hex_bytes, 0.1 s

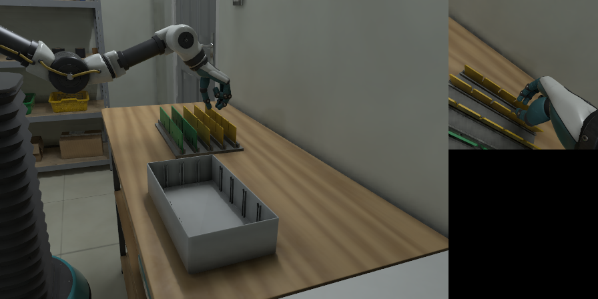R -25 266 1084, -2 100 4, 93 0 37, 14, tips 15 32 124, 24 61 125, 6 62 125, -10 40 66, -22 39 60. Base. Camera 375, 1 35 94, 100 -2 0

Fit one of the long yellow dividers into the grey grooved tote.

86785182F81C7E880ADA5800800800800800800800800800800800800800800800800800800
